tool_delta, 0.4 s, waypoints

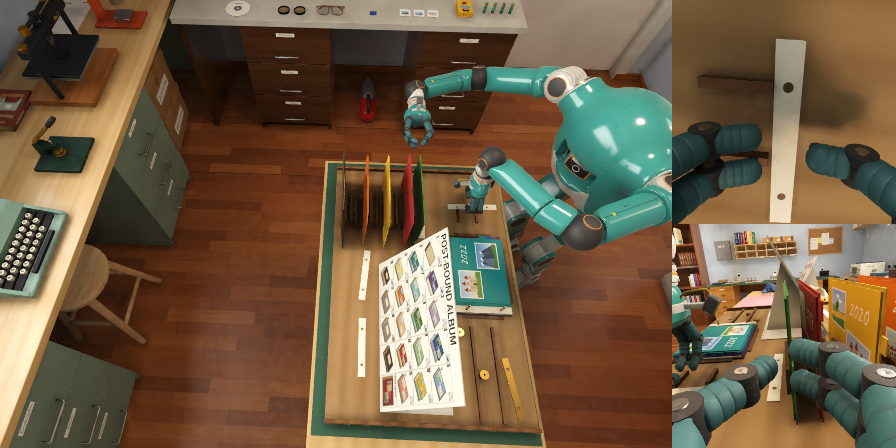R 275 1065 886, -5 0 -100, -100 1 5, 7, tips 0 -13 145, 12 12 146, -12 11 146. L 443 1162 710, 1 100 0, 2 0 100, 25, tips 0 22 130, 12 -21 131, -12 -21 131. Base. Camera 2002, 0 88 48, 100 0 0

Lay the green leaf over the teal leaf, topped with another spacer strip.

R500500500500500500501t500500500i500500500m500500500 L499501534499501500501t500500500i500500500m500500500 B500500500
